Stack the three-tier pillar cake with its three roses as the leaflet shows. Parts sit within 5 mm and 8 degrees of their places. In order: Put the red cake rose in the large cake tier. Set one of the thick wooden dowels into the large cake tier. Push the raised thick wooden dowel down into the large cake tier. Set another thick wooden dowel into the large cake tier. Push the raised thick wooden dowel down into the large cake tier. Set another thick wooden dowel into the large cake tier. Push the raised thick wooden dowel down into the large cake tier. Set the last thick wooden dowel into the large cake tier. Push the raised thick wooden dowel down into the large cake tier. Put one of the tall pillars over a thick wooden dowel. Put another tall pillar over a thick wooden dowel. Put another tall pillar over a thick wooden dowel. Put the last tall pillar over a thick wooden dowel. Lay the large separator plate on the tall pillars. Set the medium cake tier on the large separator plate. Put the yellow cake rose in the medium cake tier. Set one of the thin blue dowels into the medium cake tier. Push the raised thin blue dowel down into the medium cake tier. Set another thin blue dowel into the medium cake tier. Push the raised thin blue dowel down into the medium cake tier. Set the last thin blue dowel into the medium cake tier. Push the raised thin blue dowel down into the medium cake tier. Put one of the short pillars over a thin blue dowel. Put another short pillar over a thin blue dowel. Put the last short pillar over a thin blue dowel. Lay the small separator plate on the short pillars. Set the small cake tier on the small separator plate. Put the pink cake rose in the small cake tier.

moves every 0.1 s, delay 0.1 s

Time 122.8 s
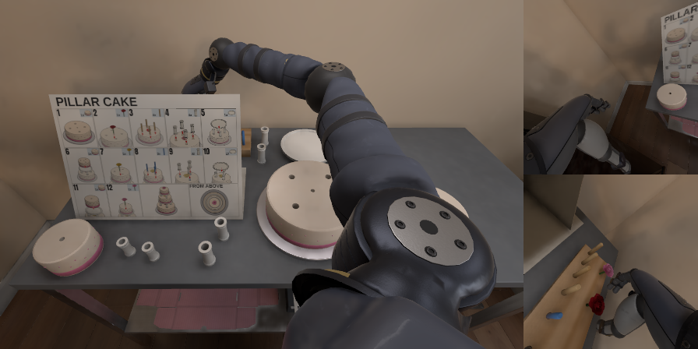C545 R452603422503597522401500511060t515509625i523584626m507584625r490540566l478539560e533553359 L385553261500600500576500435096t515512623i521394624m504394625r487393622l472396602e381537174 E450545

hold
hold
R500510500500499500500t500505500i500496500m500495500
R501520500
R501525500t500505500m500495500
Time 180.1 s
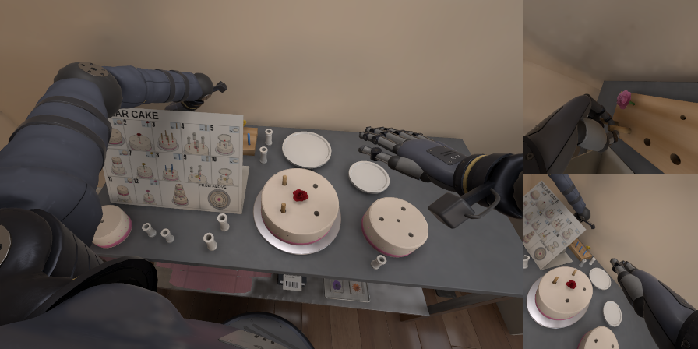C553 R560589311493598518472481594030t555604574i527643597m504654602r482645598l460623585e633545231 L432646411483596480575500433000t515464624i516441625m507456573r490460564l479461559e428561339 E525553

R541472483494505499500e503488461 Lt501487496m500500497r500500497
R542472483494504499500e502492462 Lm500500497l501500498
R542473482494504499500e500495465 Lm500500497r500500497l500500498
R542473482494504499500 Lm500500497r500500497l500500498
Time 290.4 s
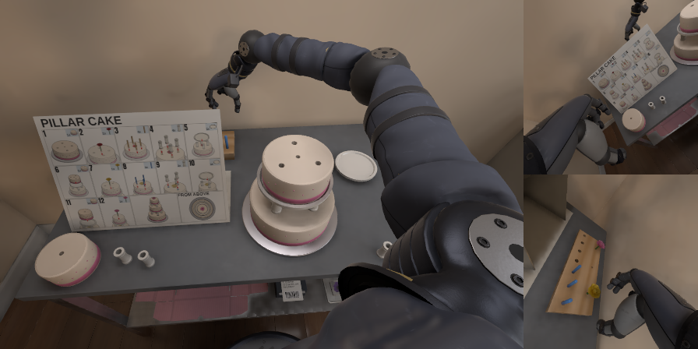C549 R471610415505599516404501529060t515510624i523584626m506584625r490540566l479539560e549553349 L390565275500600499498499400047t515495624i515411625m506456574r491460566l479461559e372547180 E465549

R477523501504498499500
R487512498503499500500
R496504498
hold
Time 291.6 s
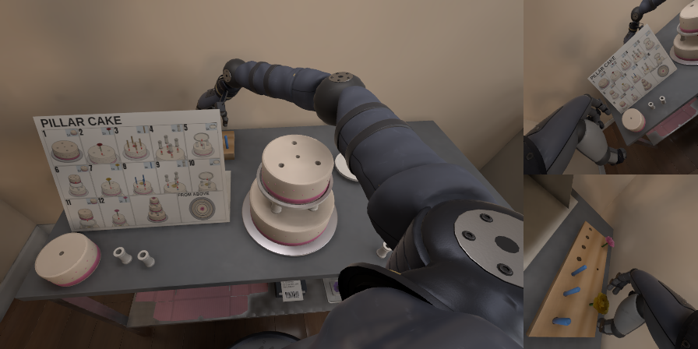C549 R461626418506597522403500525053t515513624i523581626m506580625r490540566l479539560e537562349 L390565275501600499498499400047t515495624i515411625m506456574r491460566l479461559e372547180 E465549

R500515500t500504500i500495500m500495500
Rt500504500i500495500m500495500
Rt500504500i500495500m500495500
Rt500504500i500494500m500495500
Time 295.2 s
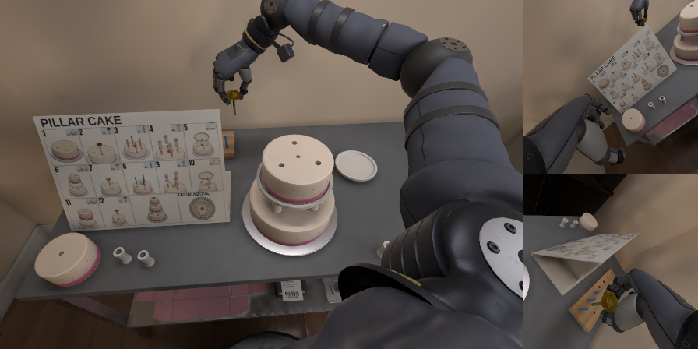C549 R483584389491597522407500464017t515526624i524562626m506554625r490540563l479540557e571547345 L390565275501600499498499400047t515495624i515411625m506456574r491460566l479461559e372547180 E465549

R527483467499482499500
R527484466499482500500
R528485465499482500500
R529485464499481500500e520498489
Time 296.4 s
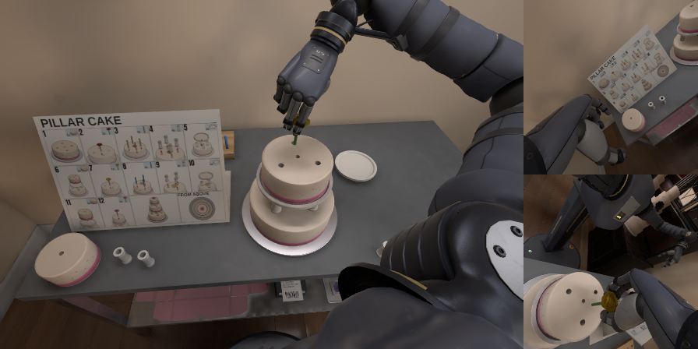C549 R518573344480597511453501412017t515526624i524562626m506554625r490540563l479540557e600549327 L390565275501600499498499400047t515495624i515411625m506456574r491460566l479461559e372547180 E465549

hold
R500501499
hold
hold
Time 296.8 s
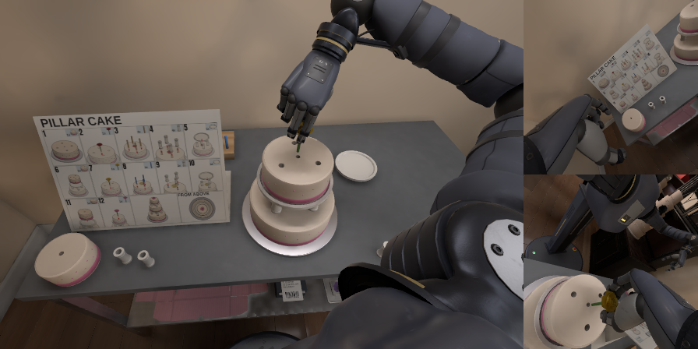C549 R519575342480597510455500411017t515526624i524562626m506554625r490540563l479540557e602550326 L390565275501600499498499400047t515495624i515411625m506456574r491460566l479461559e372547180 E465549

hold
hold
R500504500499500499500
R501508500499500498500
R501510501
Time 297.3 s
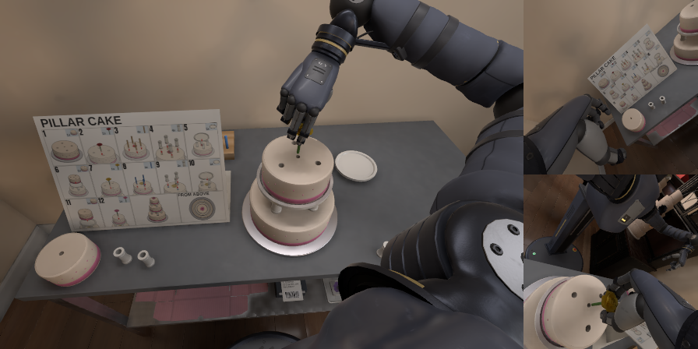C549 R519576342481598509455500411017t515526624i524562626m506554625r490540563l479540557e602550326 L390565275501600499498499400047t515495624i515411625m506456574r491460566l479461559e372547180 E465549

R500508500
R500507500
R500506500
R500504500
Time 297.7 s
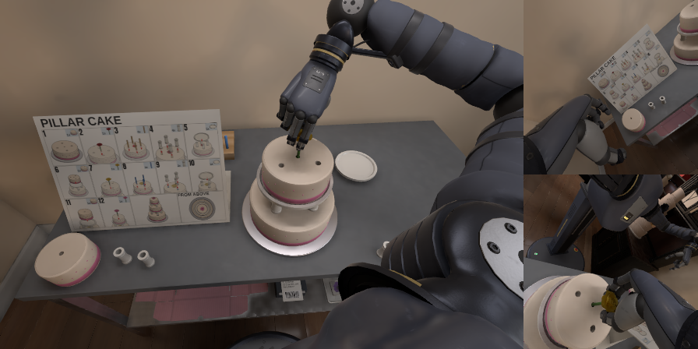C549 R519580343482598509455500411017t515526624i524562626m506554625r490540563l479540557e602551326 L390565275501600499498499400047t515495624i515411625m506456574r491460566l479461559e372547180 E465549

hold
hold
hold
R500507500
R500514499
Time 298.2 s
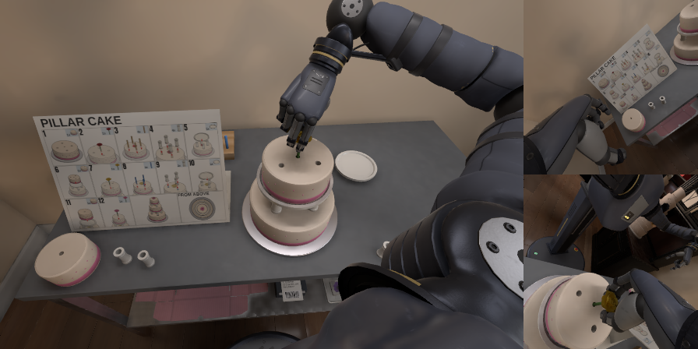C549 R519581343482598509455500411017t515526624i524562626m506554625r490540563l479540557e602551325 L390565275501600499498499400047t515495624i515411625m506456574r491460566l479461559e372547180 E465549

R500517499
R500516500
R501510500
hold
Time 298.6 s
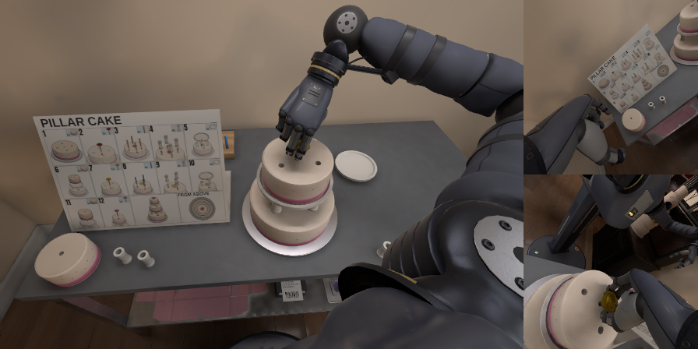C549 R519587342482598509455500411017t515526624i524562626m506554625r490540563l479540557e603552325 L390565275501600499498499400047t515495624i515411625m506456574r491460566l479461559e372547180 E465549

R500500499
hold
R500500500500500499500t501503500i499497500
R500499500t500501500i500499500
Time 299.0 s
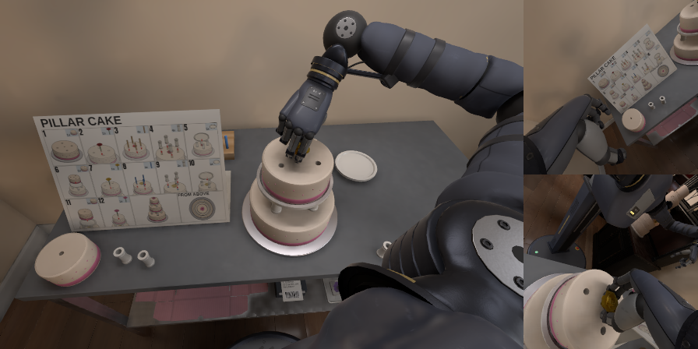C549 R519588342482598509455500411017t515526624i524562626m506554625r490540563l479540557e603552324 L390565275501600499498499400047t515495624i515411625m506456574r491460566l479461559e372547180 E465549

Rt500499500i500501500m500501500
R500498500t500498500i500502500m500503500
Rt500497500i500503500m500504500
R500498500t500496500i500504500m500505500
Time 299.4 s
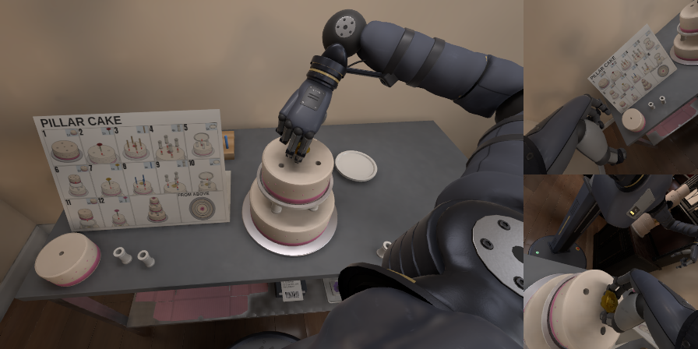C549 R520588342483598509455501411020t515525625i524564626m506555625r490540563l479540557e603552325 L390565275501600499498499400047t515495624i515411625m506456574r491460566l479461559e372547180 E465549

R500498500t500490499i500511499m500519500r500500502l500500501
R500498500t500486499i500516499m500523500l500500502
R500498500t501490500
Rt501497500r500500502
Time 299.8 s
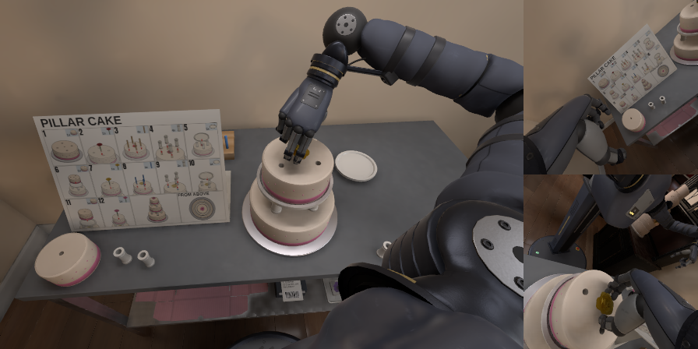C549 R520587342483598509455501411043t514516624i524574625m506572625r490540564l478539558e603552325 L390565275501600499498499400047t515495624i515411625m506456574r491460566l479461559e372547180 E465549

R500498500i499502500l501500501
R500493500
R500490500
R500493500
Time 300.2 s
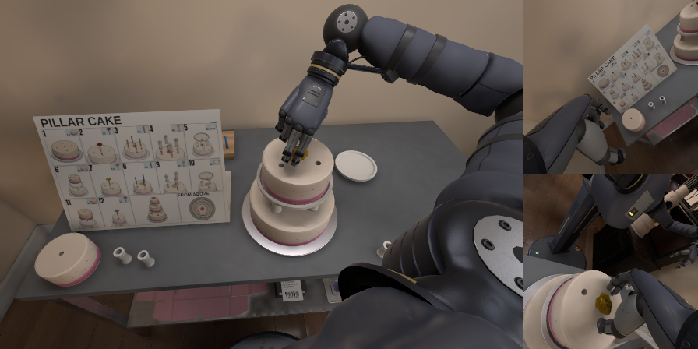C549 R520585342483598509455500411054t515512624i524582625m506581625r490540566l479539559e603552325 L390565275501600499498499400047t515495624i515411625m506456574r491460566l479461559e372547180 E465549

R500497500
hold
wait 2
Rt500497501i500503501m500496499
Rt500490501i497511501m499482489
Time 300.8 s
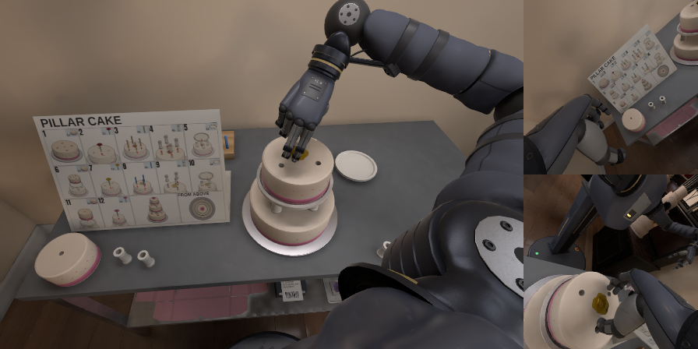C549 R520584342483598509455501411054t515512624i523582625m506581625r490540566l479539559e602551325 L390565275501600499498499400047t515495624i515411625m506456574r491460566l479461559e372547180 E465549

Rt500482500i494519500m499468471
Rt500480499i494520498m500468457
Rt500484498i495513497m501483464
Rm500494478
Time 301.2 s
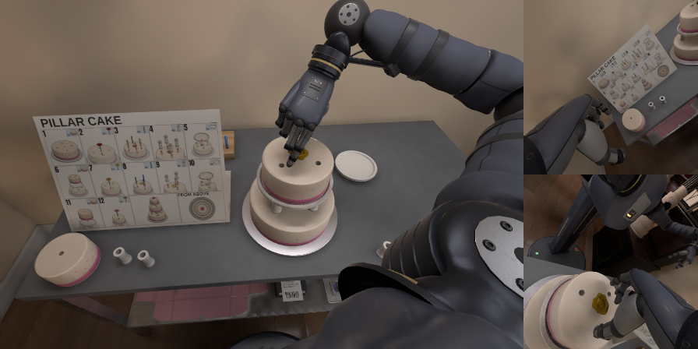C549 R520584342483598509455501411064t515496625i518601626m505549597r490540566l479539559e602551325 L390565275501600499498499400047t515495624i515411625m506456574r491460566l479461559e372547180 E465549

Rt500497499m501499491
Ri499502499
R501498501t500504501i499496501
R504490507500502500500t499512502i499488501
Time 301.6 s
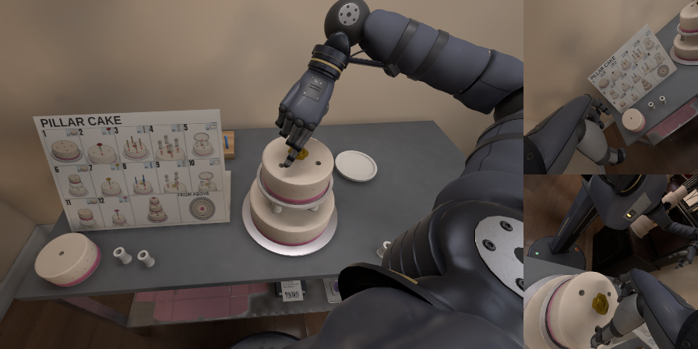C549 R520584342483598509455501411071t515488623i516604624m506544575r490540566l479539559e602551325 L390565275501600499498499400047t515495624i515411625m506456574r491460566l479461559e372547180 E465549

R506482515499504499500t500517501i500488500
R503482528499507499500
R496488539499509498500t500510499i500492499e483492514
R487499545499511498500t500512500i500487500
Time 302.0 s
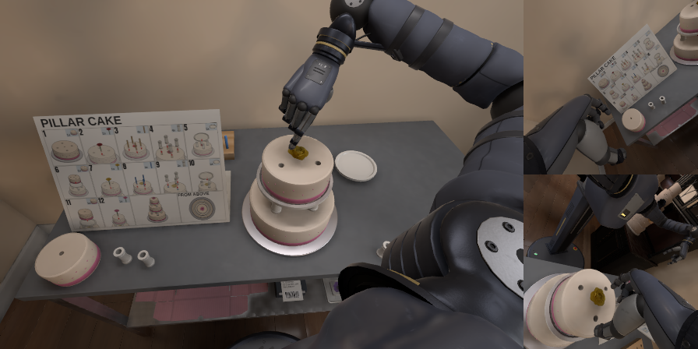C549 R521578349484598509450500413048t515503625i515590625m506544575r490540566l479539559e600551327 L390565275500600499498499400047t515495624i515411625m506456574r491460566l479461559e372547180 E465549

R480509545499512497500t500515500i500487500
R476518543498513497500t500513500i500488500
R474521541498514498500t500510500i500495500
R473524539498514498500t500501500i500496500
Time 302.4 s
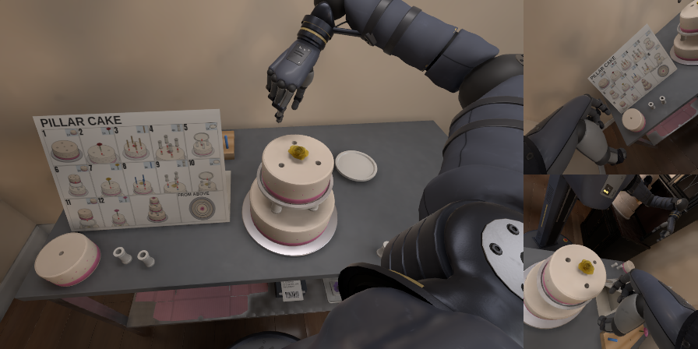C549 R514580368489599509436500423027t515518624i515576625m506544575r490540566l479539559e590549335 L390565275500600499498499400047t515495624i515411625m506456574r491460566l479461559e372547180 E465549

R472526537499514497500t500501500i500496500e468501517
R470528534499515498500t500499500i500499500e469503515
R469529533498515498500t500502500i500498500m500500498r500500499l500500499e467506513
R469531531498514498500t500502500i500498500m499500500r499500500l500499500e464509513
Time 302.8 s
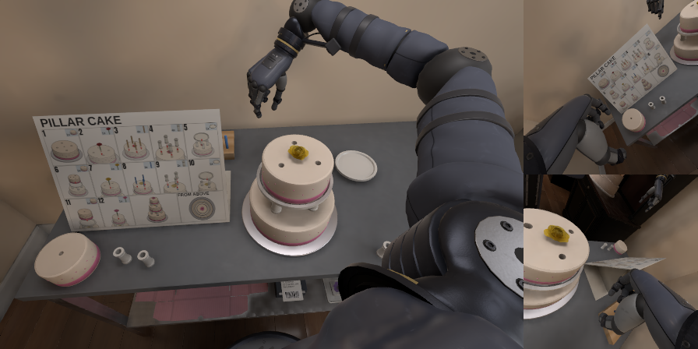C549 R502591384494600507421500438022t515521624i515572625m506543575r490540566l479539559e576550343 L390565275500600499498499400047t515495624i515411625m506456574r491460566l479461559e372547180 E465549

R468532530498514498500m500500499r500500499e462511512
R467532527498514499500t500502500i500497500m500500499r500500499l500500499e460511510
R466533524498513499500i500499500m500500501r500501500l500501500
R464534519498512499500t500503500i500498500m500500499r500501499l500501499
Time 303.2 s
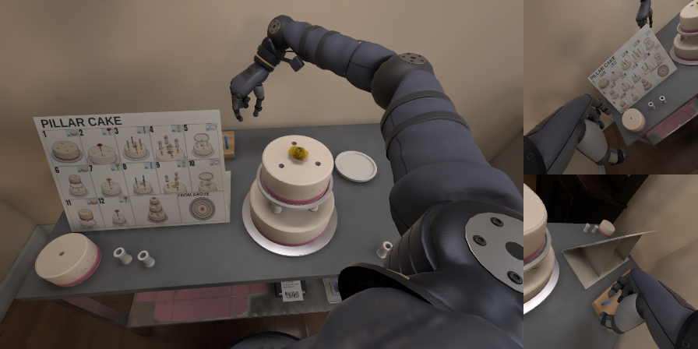C549 R489604396498600503410500456019t515523624i515570625m506543573r490540565l479539559e559554348 L390566275500600499498499400047t515495624i515411625m506456574r491460566l479461559e372547180 E465549

R464534514499511499500t500501500i500501500m500500501r500500501l500500501
R468528506499508500500
R475521498499506500500t500499500
R486512496
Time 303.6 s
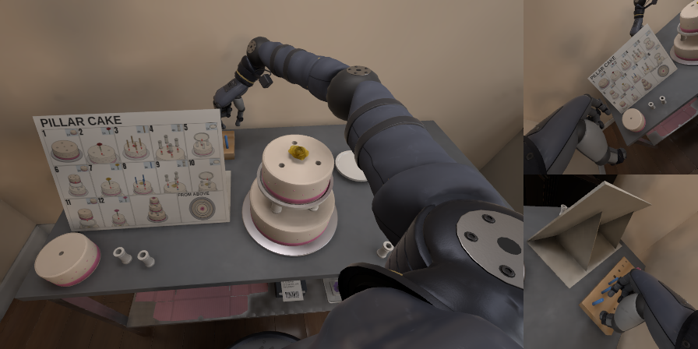C549 R475617402500600500405500470017t515525624i516570625m506543574r490540566l479539559e541560349 L390565275501600499498499400047t515495624i515411625m506456574r491460566l479461559e372547180 E465549

hold
hold
hold
hold
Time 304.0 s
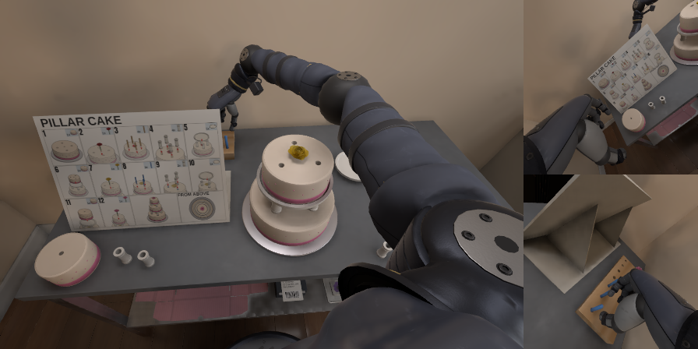C549 R471620402500600500404500473018t515524624i516570625m506543574r490540566l479539559e539562349 L390565275500600499498499400047t515495624i515411625m506456574r491460566l479461559e372547180 E465549

hold
R500500500
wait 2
R500509501500501500500t500504500i500496500
R499518501t500505500
R499522501i500496500
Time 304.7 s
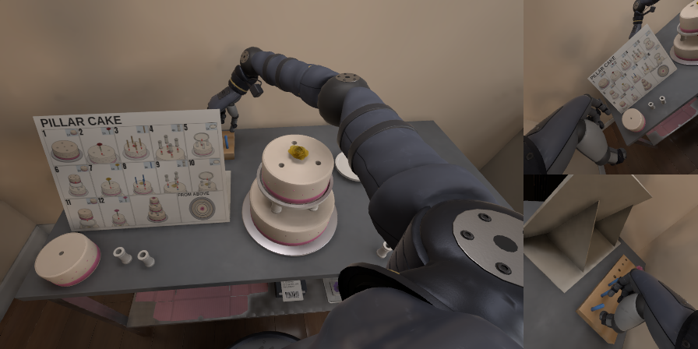C549 R471622402500600500404500473016t515525624i516569625m506543574r490540566l479539559e539563349 L390565275501600499498499400047t515495624i515411625m506456574r491460566l479461559e372547180 E465549

R499519501t500504500i500495500
R500512500t500504500
Rt500504500i500495500
Rt500504500i500495500
